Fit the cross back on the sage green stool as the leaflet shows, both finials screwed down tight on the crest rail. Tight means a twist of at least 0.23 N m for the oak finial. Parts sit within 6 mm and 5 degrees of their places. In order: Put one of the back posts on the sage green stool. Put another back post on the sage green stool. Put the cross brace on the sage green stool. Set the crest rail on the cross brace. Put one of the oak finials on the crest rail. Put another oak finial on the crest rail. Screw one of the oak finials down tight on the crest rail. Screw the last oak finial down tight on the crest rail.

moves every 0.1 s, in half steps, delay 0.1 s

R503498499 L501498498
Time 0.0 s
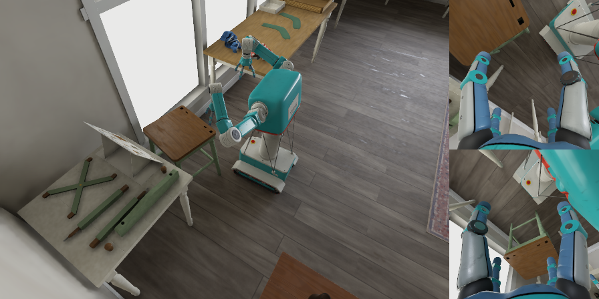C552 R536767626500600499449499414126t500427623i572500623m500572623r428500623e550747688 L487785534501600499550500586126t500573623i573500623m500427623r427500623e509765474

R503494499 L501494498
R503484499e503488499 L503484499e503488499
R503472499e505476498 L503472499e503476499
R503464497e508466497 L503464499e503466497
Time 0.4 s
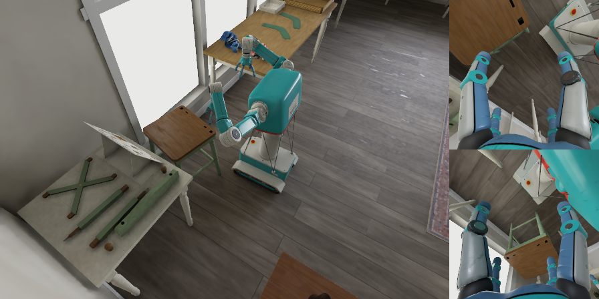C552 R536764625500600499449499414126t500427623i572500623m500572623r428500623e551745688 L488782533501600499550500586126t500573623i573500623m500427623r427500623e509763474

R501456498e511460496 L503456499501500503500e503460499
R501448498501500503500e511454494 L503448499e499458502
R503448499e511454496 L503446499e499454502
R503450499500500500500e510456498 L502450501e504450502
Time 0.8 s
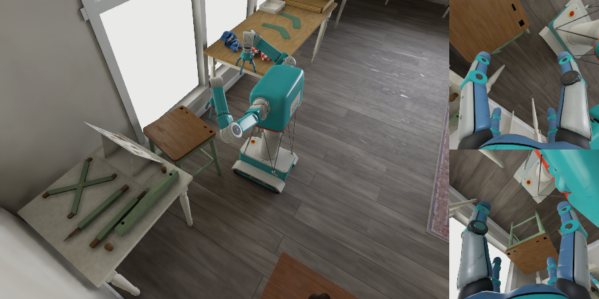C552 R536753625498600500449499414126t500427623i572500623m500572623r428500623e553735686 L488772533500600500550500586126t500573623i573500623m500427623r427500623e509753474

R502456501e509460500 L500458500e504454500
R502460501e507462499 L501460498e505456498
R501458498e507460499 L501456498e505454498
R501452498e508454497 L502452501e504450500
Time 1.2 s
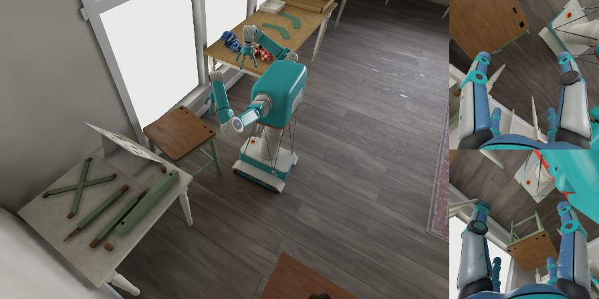C552 R536744625499600499449499414126t500427623i572500623m500572623r428500623e555726686 L488763533500600500550500586126t500573623i573500623m500427623r427500623e510743473

R500452500e508454497 L502452501e504450500
R500454500e507458499 L500454500e504450500
R500454500e507458499 L500454500e504450500
R502452501e507456499 L503452499e504450500
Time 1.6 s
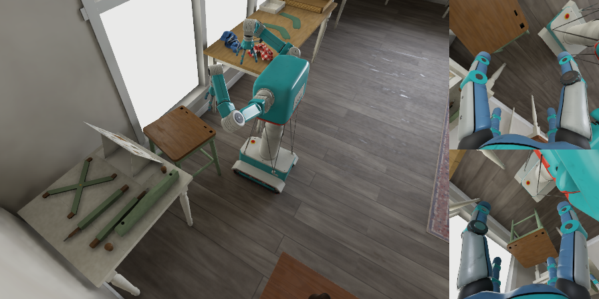C552 R536734625499600499449499414126t500427623i572500623m500572623r428500623e556716685 L488753533500600500550500586126t500573623i573500623m500427623r427500623e511732473

R502454501e507456499 L503454499e504450500
R501456498e507456499 L500454500e504450500
R501456498e505458498 L500456500e504452500
R500454500e505460498 L500456500e504452500
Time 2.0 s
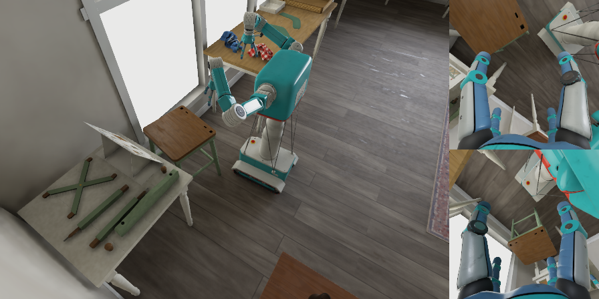C552 R536725625499600500449499414126t500427623i572500623m500572623r428500623e558706685 L488743533500600500550500586126t500573623i573500623m500427623r427500623e513721473

R502456501e505460498 L501456498e504454500
R502458501e504462500 L503456499500500500500e502456501
R500462500e503462499 L502462501e502458501
R500470500e502468501 L500470500e501462498
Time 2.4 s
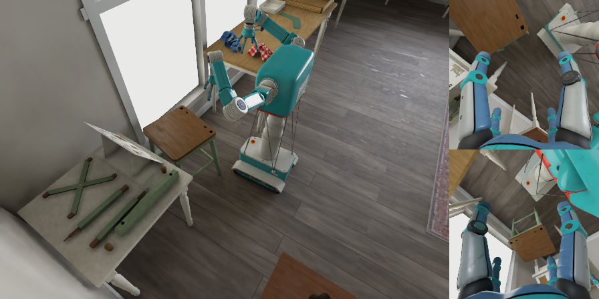C552 R536716626499600499449499414126t500427623i572500623m500572623r428500623e559697685 L488735534500600500550500586126t500573623i573500623m500427623r427500623e513711473

R501482498499500497500e501480503 L501482498e498478499
Re500492500 L500492500501500498500e497494501
R500496500500500500500 L500496500
hold
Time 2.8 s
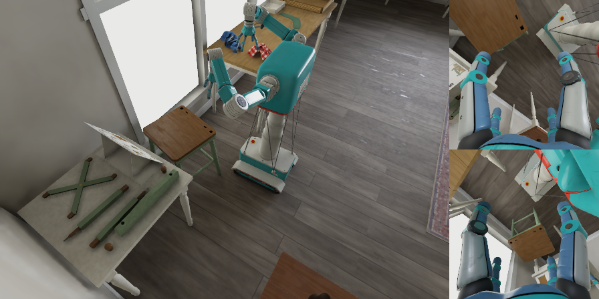C552 R536715625500600499449499414126t500427623i572500623m500572623r428500623e559695685 L487733534501600500550500586126t500573623i573500623m500427623r427500623e513708473

hold
hold
E498500
E484500
E460500
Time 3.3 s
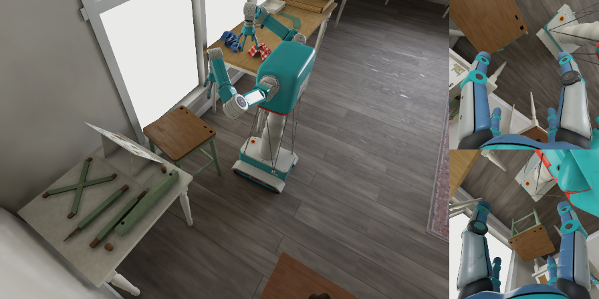C552 R536714626500600499449499414126t500427623i572500623m500572623r428500623e559695685 L487733534501600500550500586126t500573623i573500623m500427623r427500623e513708473

E429500
E399500
E374500
E355500
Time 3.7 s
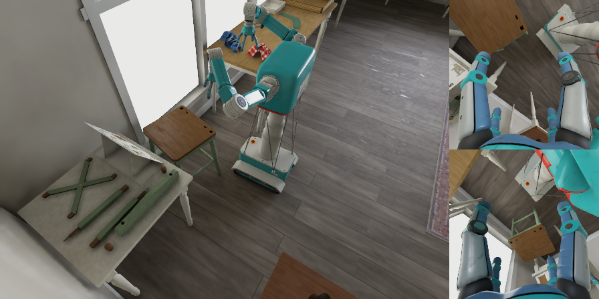C552 R536714626500600499449499414126t500427623i572500623m500572623r428500623e559695685 L487733534501600500550500586126t500573623i573500623m500427623r427500623e513708473

E344500
E342500
E349500
L502496499498500501500 E363500
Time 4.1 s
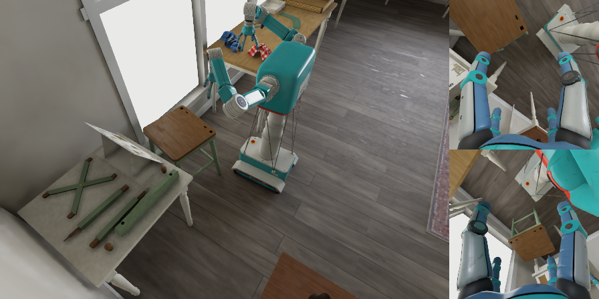C552 R536714626500600499449499414126t500427623i572500623m500572623r428500623e559695685 L487733534501600500550500586126t500573623i573500623m500427623r427500623e513708473

E386500
E415500
E448500
hold
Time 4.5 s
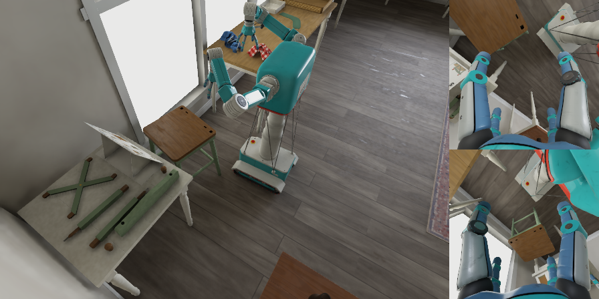C552 R536714626500600499449499414126t500427623i572500623m500572623r428500623e559695685 L488733533500600499550501586126t500573623i573500623m500427623r427500623e513708473

hold
hold
hold
hold
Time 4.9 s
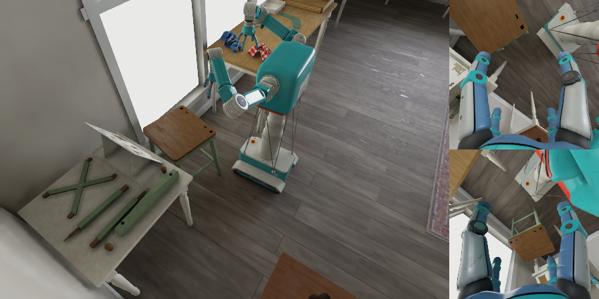C552 R536714626500600499449499414126t500427623i572500623m500572623r428500623e559695685 L488733533500600499550501586126t500573623i573500623m500427623r427500623e513708473

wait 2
B499500503
B496500510
B492500520
B489500529
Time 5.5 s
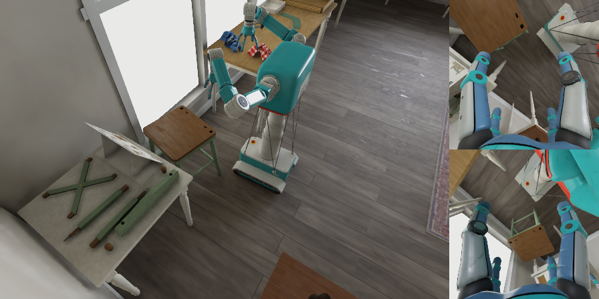C552 R536714624500600499451499413126t500427623i572500623m500572623r428500623e558695684 L490733530501600499548501588126t500573623i573500623m500427623r427500623e518708470

R504496496 B486501537
L501498498 B483502545
L501498498 B480502555
B478503565
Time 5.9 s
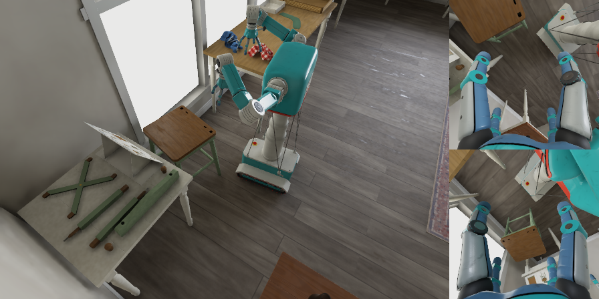C552 R540714614500600499461499408126t500427623i572500623m500572623r428500623e555695676 L505733516501600499538500592126t500573623i573500623m500427623r427500623e539708460

B475504574
B473504586
R501496498 L502496497 B471505597
R503496497 B470506603
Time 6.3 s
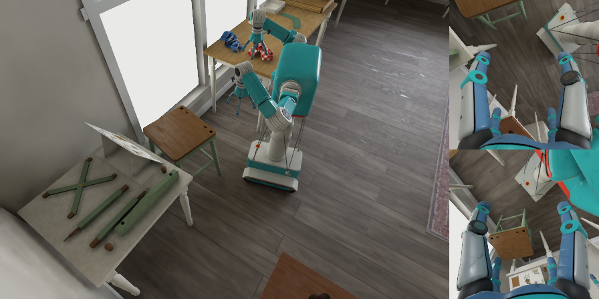C552 R547714602500600499475499403126t500427623i572500623m500572623r428500623e554695668 L526733500501600499525501597126t500573623i573500623m500427623r427500623e562708451

B469507607
B469509609
B471510610
L500498500 B471512610
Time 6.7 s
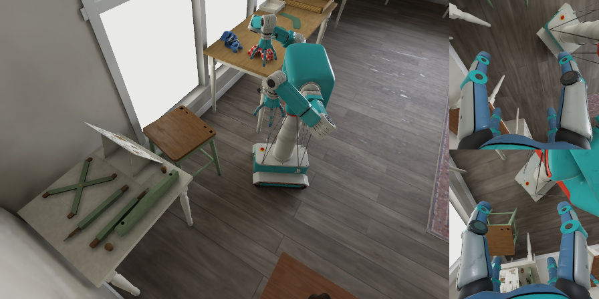C552 R561714584500600499500499400126t500427623i572500623m500572623r428500623e550695647 L567733480501600500499500600126t500573623i573500623m500427623r427500623e620709441

R499498498500498500500 B471512611
B472514608
B473516603
B474517602
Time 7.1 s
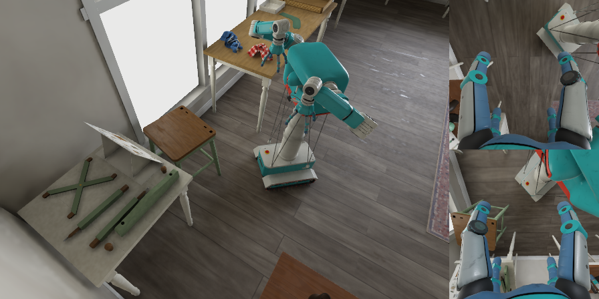C552 R575714570500600499524499403126t500427623i572500623m500572623r428500623e551695629 L605733471501600500476500597126t500573623i573500623m500427623r427500623e665709445

B475518597
B477519591
B479521584
L498498498 B481522579
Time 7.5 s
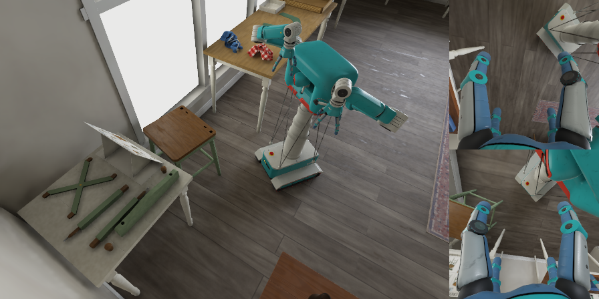C552 R589714562500600499542499409126t500427623i572500623m500572623r428500623e553695616 L636733470501600500459500591126t500573623i573500623m500427623r427500623e700709456

B484523571
L498496502 B487524562
R498498500500502500500 B489525553
B492526541
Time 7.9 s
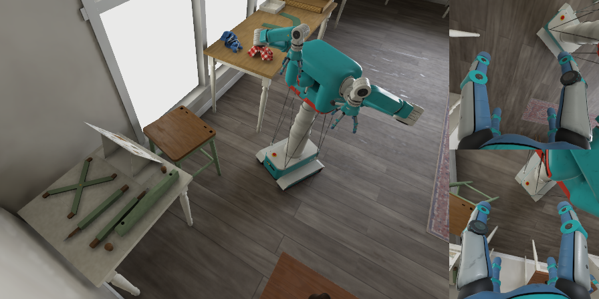C552 R596714558500600499552499414126t500427623i572500623m500572623r428500623e555695607 L654733472501600500448500586126t500573623i573500623m500427623r427500623e719709465

B495527528
R498498502 L498498500 B500528515
L496498498 B505528507
B511529494
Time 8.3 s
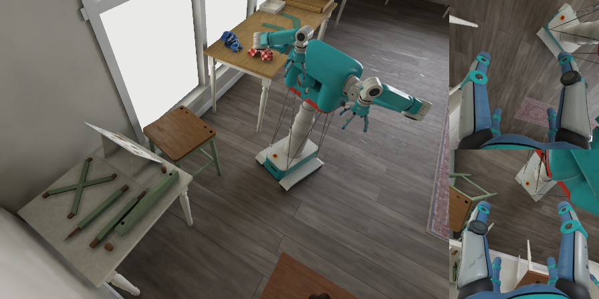C552 R599714552500600499559499419126t500427623i572500623m500572623r428500623e552695597 L664733471501600500441500580126t500573623i573500623m500427623r427500623e729708471

B516529490
B521529494
B526529498
B531529501
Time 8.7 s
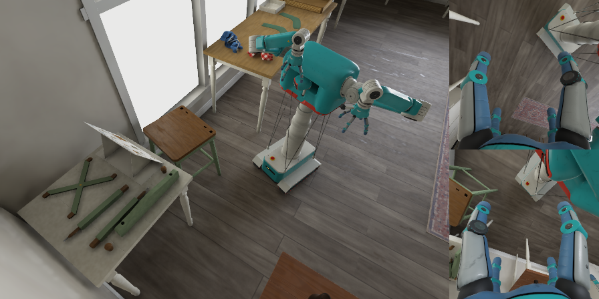C552 R593714545501600499562499421126t500427623i572500623m500572623r428500623e546695590 L661733467501600500438501578126t500573623i573500623m500427623r427500623e727708469

B537529505
B542529508
B546529512
B550530514
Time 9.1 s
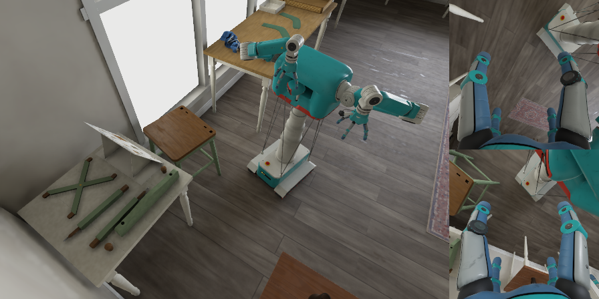C552 R580714526501600499569499427126t500427623i572500623m500572623r428500623e529695565 L655733455501600500431501572126t500573623i573500623m500427623r427500623e721708463

B554530516
B558530518
B561530521
B563531522
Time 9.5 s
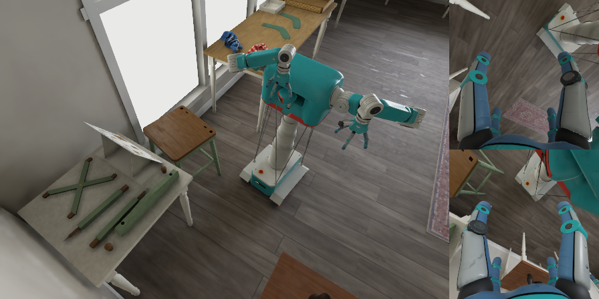C552 R567714502501600499577499436126t500427623i572500623m500572623r428500623e512695534 L650733439501600500423501564126t500573623i573500623m500427623r427500623e714708455

B565531523
B567531525
B569532526
B570532526
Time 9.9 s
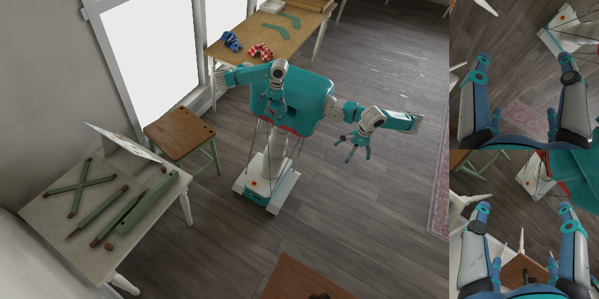C552 R557714475501600499584499445126t500427623i572500623m500572623r428500623e500695506 L647733423501600500416501554126t500573623i573500623m500427623r427500623e709708447

B571533526
B571533526
R502496501 B571533526
B571534525
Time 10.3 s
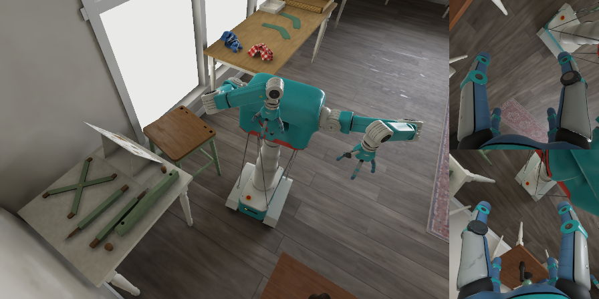C552 R548714442501600500591499458126t500427623i572500623m500572623r428500623e488695465 L645733403501600500409501542126t500573623i573500623m500427623r427500623e703708436

B570534524
B570534522
B569535521
B567535520
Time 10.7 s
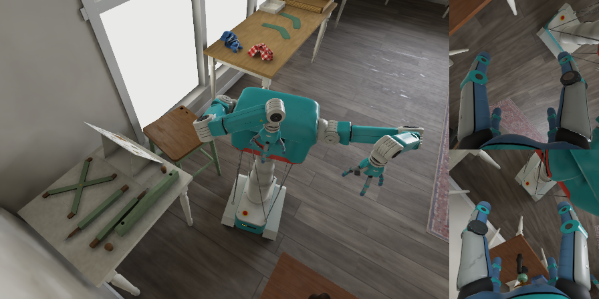C552 R545714407501600500596499472126t500427623i572500623m500572623r428500623e482695415 L646733383501600501404501527126t500573623i573500623m500427623r427500623e699708423

B566535517
B563535514
B560535513
B556536511
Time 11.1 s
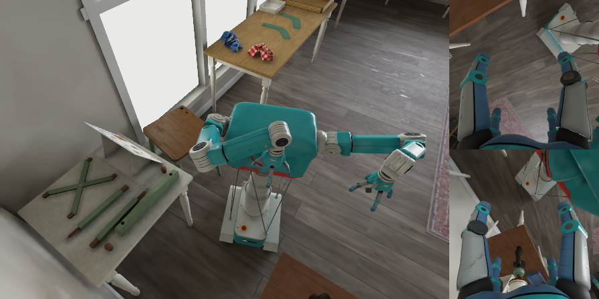C552 R546714380501600500599499483126t500427623i572500623m500572623r428500623e482695380 L649733367501600501401500516126t500573623i573500623m500427623r427500623e697708413

B552536507
B547536504
B541536502
B536537498
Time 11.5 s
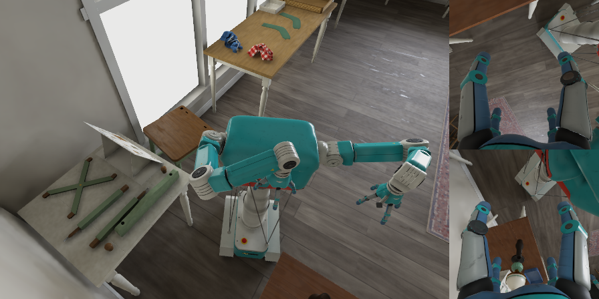C552 R548714362501600500600499490126t500427623i572500623m500572623r428500623e484695361 L652733357501600501400501509126t500573623i573500623m500427623r427500623e696708407

B531537494
B525537491
B519538488
B513538484
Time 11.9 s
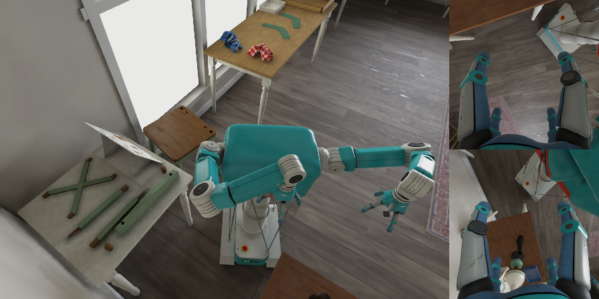C552 R550714350501600500600499495126t500427623i572500623m500572623r428500623e486694345 L654733351501600501400501504126t500573623i573500623m500427623r427500623e696708402

hold
hold
hold
hold
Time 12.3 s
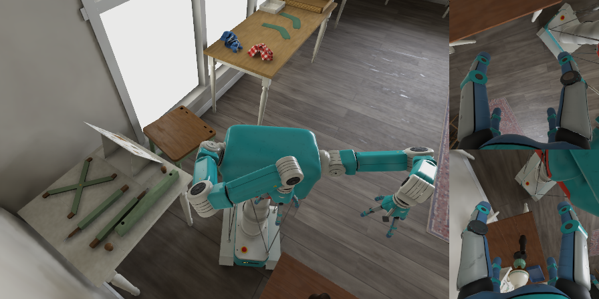C552 R548714349501600500600499491126t500427623i572500623m500572623r428500623e484695345 L651733345501600501400501508126t500573623i573500623m500427623r427500623e695708395

hold
hold
hold
hold
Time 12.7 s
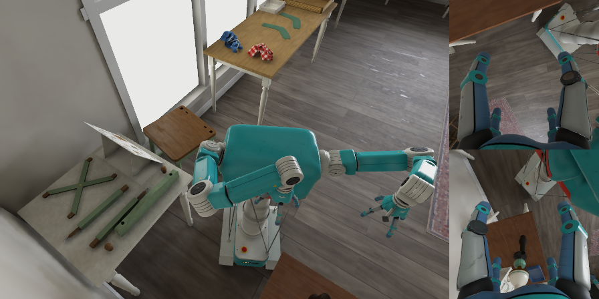C552 R548714349501600500600499491126t500427623i572500623m500572623r428500623e484695345 L652733346501600501400501508126t500573623i573500623m500427623r427500623e695708395

hold
hold
R479508494501510492500t500505500i495500500m500495500r505500500e462506497 B500500500
R455520485502524483500t500512500i488500500m500488500r512500500e421520495
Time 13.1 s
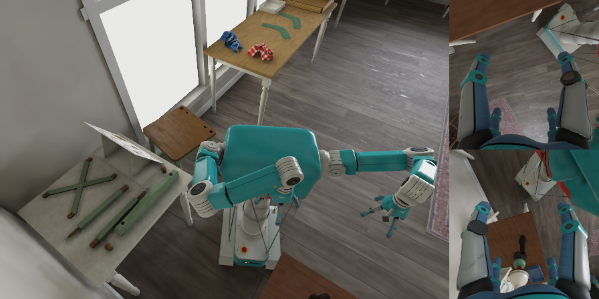C552 R548714349502600500600498491126t500428623i572500623m500572623r428500623e484695344 L652733346501600501400501508126t500573623i573500623m500427623r427500623e695708396

R427532479504536473500 L498496504
R404542464508548465500t500510499i490500499m500490499r510500499 L496498495
R394550457510554461500t500507499i490500499m500490499r510500499 L495498494500502500500
R390552462507556458500t500506500i489500500m500489500r511500500 L497496503
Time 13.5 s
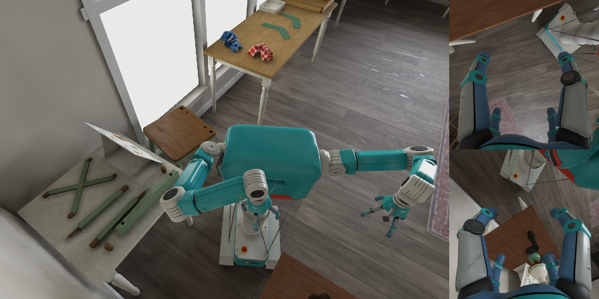C552 R527725341528596499586475455102t500442623i557500623m500557623r443500623e450709347 L651733345501600501400500508126t500573623i573500623m500427623r427500623e695707396

R393554466507556458500t500505500i488500500m500488500r512500500
R393556461508556460500t500505500i487500500m500487500r513500500 L502498506500498500500
R395560454508554462500t500507500i494500500m500494500r506500500
R399564455506552467500t500508500i495500500m500495500r505500500
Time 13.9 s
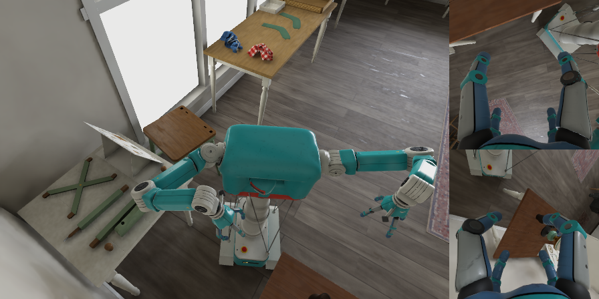C552 R504738332554583486548456424082t500449623i544500623m500544623r456500623e419728369 L652733346500600501400500508126t500573623i573500623m500427623r427500623e695708396

R402566459506550469500t500509500i497500500m500497500r503500500 L501496504
R402568459506548472500t500498500i498500500m500498500r502500500 L502496506
R401570464507544477500t500506500i485500498m500484498r515500498
R397570475509540482500t500503500i499500500m500499500r501500500
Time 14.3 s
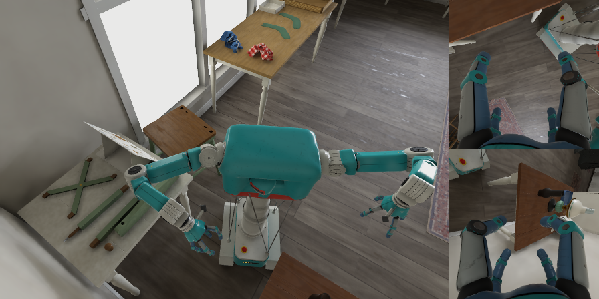C552 R482753322562571468507454412073t500453623i540500623m500540623r460500623e407737394 L652733346500600501400500508126t500573623i573500623m500427623r427500623e695709395

R393566492510534490500t500510499i490500498m500490498r510500498 L500496500
R390562507509528495500t500502500i505500501m500506501r495500501e484476585
R390560520510522502500e489466576
R390556530512516508500i506500501r494500501e495470566
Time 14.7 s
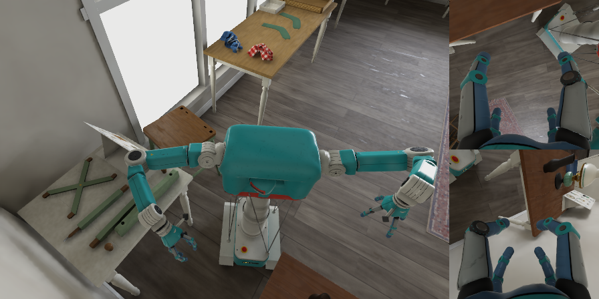C552 R457767323557571459486460410065t500460623i538500623m500538623r462500623e403733413 L652733346500600501400500508126t500573623i573500623m500427623r427500623e695708395

R388550537513512510500
R386546541513510513500
R389540547513506516500
R390532551514500517500
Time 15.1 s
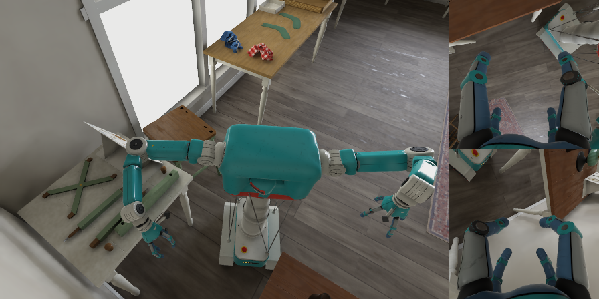C552 R432778332547580462482467407068t500459623i541500623m500541623r459500623e403729424 L652733346500600501400500508126t500573623i573500623m500427623r427500623e695708395

R388526555514494520500
R387520558513492523500
R390514561515490524500
R391512566516486526500
